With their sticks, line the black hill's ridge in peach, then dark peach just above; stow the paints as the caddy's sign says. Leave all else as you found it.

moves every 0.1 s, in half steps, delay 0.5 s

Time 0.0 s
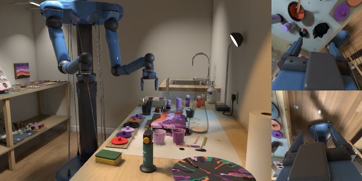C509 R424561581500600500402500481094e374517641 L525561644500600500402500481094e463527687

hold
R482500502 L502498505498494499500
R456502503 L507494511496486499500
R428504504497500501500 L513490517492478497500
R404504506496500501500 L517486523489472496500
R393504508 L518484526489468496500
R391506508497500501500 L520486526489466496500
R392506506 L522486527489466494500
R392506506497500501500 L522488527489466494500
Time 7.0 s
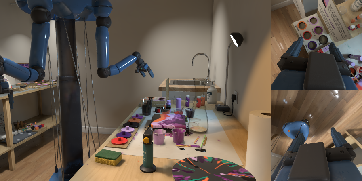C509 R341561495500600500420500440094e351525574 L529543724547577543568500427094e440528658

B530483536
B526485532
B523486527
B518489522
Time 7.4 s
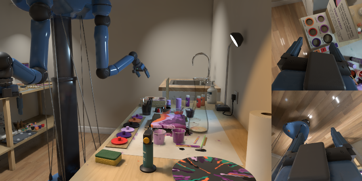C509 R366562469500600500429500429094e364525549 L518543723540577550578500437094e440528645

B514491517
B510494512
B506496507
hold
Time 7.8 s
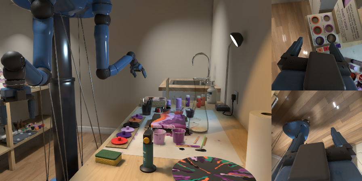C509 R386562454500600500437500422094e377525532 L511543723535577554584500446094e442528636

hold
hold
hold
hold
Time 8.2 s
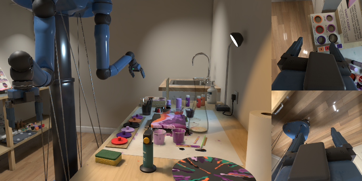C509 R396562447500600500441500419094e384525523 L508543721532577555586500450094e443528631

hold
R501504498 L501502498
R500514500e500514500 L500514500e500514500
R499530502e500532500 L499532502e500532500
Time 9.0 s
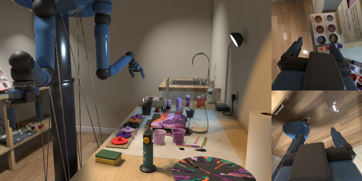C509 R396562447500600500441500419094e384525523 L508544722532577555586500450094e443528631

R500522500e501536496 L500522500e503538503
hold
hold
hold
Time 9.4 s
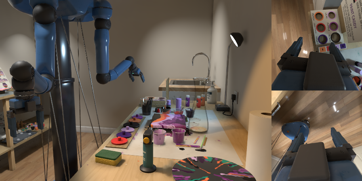C509 R396572447500600500441500419094e384533524 L507554722532577555586500450094e442535630

R500502500
hold
L503502491499506502460
L512504472496520505460
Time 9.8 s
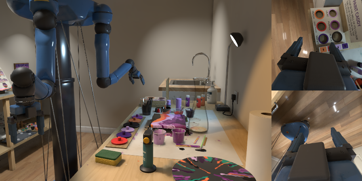C509 R396576447500600500441500419094e384540523 L508558722532577555586500450094e443543631

L521506452492534510460
L530508434491548514460
L534510423489556517460
L535510421491558520473
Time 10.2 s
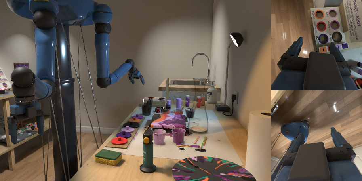C509 R396576447500600500441500419094e384539523 L508558722532577555586500449094e443542631

L535510421495558519500
L533510420497558520500
L530510422500558519500
L528510423501558520500
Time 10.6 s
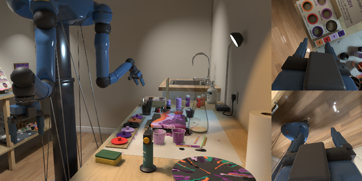C509 R396576447500600500441500419094e384539523 L514560708540584537564504423054e442542630

L528510423503558520500
L529510425506560519500
L529510425509560516500
L526508427510558514500
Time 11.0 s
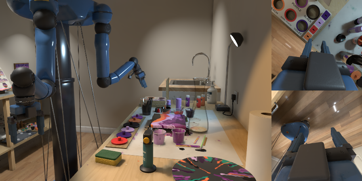C509 R396576447500600500441500419094e384539523 L520562692539590520529508405034e443542632

L526508427510558514500
L526510427512558515500
L526510427514558514500
L528508429513558511500
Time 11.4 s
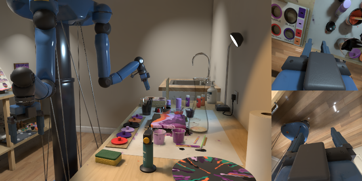C509 R396576447500600500441500419094e384539523 L527564676531595508483514402034e446542634

L528506429514558509500
L526508428514558509500
L524506428516558510500
L524506428515558512500
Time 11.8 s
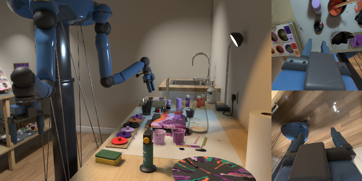C509 R396576447500600500441500419094e384539523 L532566659523597505441518421034e449542635

L525506426515558512500
L525506426517558511500
L524508428520556509500
L524514432520554509500
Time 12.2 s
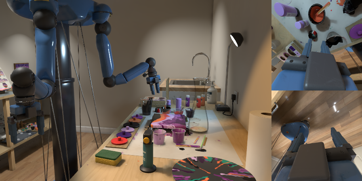C509 R396576447500600500441500419094e384539523 L539568642517598508409518462034e456542634

L522522444517546506500
L517528464511532504500
L511526483506518502500
L504514495
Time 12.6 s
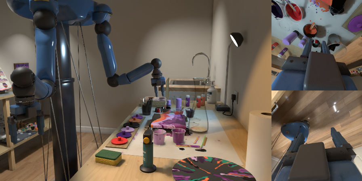C509 R396576447500600500441500419094e384539523 L544570627513598514401513502034e461541631

hold
hold
hold
hold
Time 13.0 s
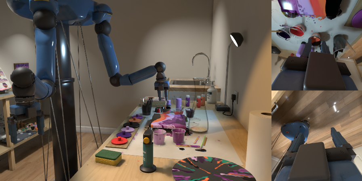C509 R396576447500600500441500419094e384539523 L549575617513597521406506533034e467539626

L505512504499498497488
L509528510499496497500
L509536512
L509536510
L507536509
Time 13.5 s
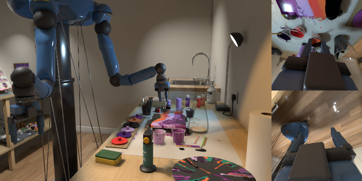C509 R396576447500600500441500419094e384539523 L549576617514597521406506533034e466539627

L504532508
L501518504
hold
L500500500
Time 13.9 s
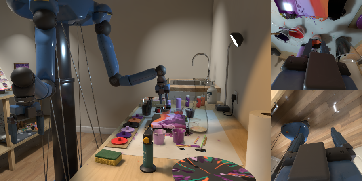C509 R396576447500600500441500419094e384539523 L550581618514597521405507532024e466540627

L500500500500500500478
hold
hold
hold
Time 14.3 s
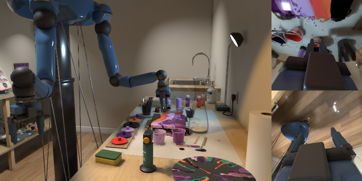C509 R396576447500600500441500419094e384539523 L551587620514597521405507532022e466540628

hold
hold
hold
hold
hold
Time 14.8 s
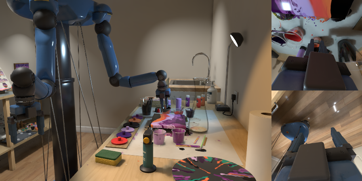C509 R396576447500600500441500419094e384539523 L551588620514597521405507532014e466540628

hold
hold
L496478494
L491454488
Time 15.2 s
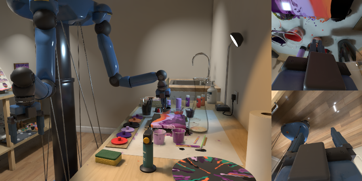C509 R396576447500600500441500419094e384539523 L551588620514597521405507532009e466540628

L488440485
L487436483498498499500
L487436478497492497500
L487442476494484494500
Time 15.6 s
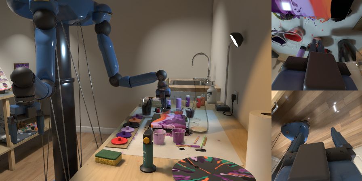C509 R396576447500600500441500419094e384539523 L551587620514597521405507532009e466540628

L492460474487472489500
L495478473481460482500
L495490473481452476500
L495494473484450475500
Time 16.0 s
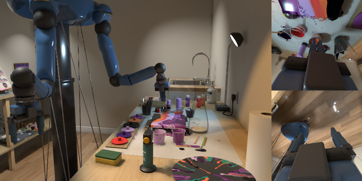C509 R396576447500600500441500419094e384539523 L548572615515597520405509529009e466539626

L493498472486450474500
L493498472487448472500
L493498472489448473500
L495500473492448474500
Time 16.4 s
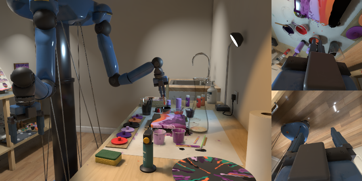C509 R396576447500600500441500419094e384539523 L547566609523596514403524500009e463540626

L495502473497448473500
L494502470499448472500
L494500468499446472500
L496502469501446473500
